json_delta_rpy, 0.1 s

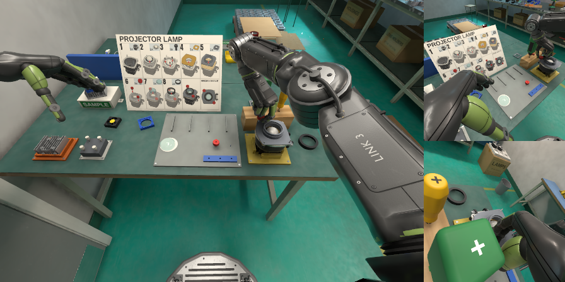R 563 -175 120, 0 -1 -100, -77 -64 1, 18, tips 15 31 124, 24 63 125, 6 64 126, -10 42 58, -21 41 52. L 440 293 287, -21 -54 -82, -93 36 1, 96, tips 15 12 123, 21 -106 124, 4 -106 125, -13 -107 122, -28 -104 102. Base. Head -1 51. Camera 100 0 553, 63 -1 -78, -2 -100 0

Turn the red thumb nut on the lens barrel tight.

{"right": {"rotation": {"roll": 0.0, "pitch": 0.3, "yaw": 1.1}, "grip": 0.20, "thumb": {"thumb_x": 0.0, "thumb_y": -3.0, "thumb_z": 0.1}, "index": {"index_x": 0.0, "index_y": 3.2, "index_z": 0.1}, "middle": {"middle_x": 0.0, "middle_y": 3.2, "middle_z": 0.1}}}
